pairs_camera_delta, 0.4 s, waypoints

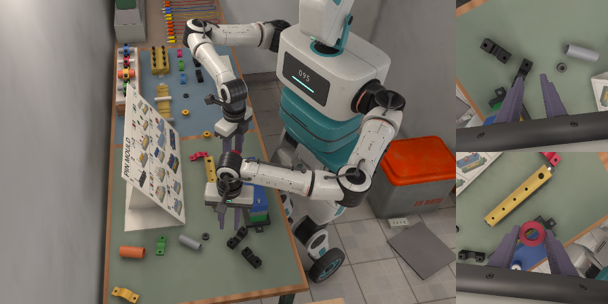R 17 7 1323, 0 68 73, 62 -57 54, 47. L 4 215 1202, 0 69 73, -100 -7 7, 31. Base. Camera 1110, 0 -69 -73

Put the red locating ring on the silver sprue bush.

R: position x=+51 y=+46 z=-39 rotation rx=-0.5 ry=-1.6 rz=-1.8 grip=-10 | L: position x=+0 y=+0 z=+0 rotation rx=+0.1 ry=+0.0 rz=-0.1 | base forward=+0 left=+0 turn_left=+0.0
